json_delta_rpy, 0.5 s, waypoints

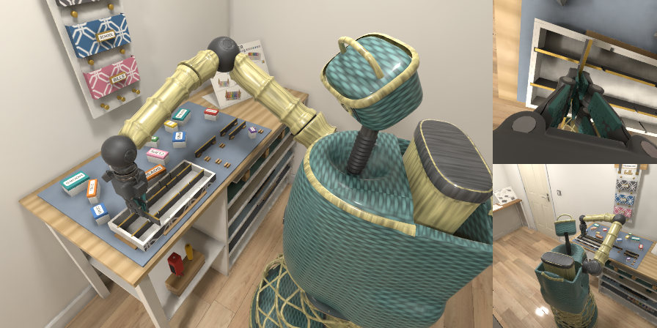R 653 121 82, -1 1 -100, -26 -97 0, 3. Base. Camera 195 574 768, 18 -73 -66, -96 -27 3

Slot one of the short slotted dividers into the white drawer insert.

{"arm": {"position": {"x": 0.4, "y": -0.2, "z": -21.7}, "grip": 0.00}}
